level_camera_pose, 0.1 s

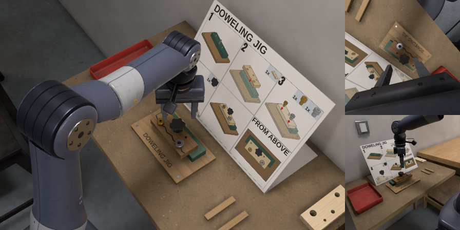R 14 911 646, 0 100 0, -100 0 -4, 60. Base. Camera 1055, 0 82 58, 100 0 0
R503728411500600500400500496060 B500500500

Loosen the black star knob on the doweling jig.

R503731414500600501403500526060
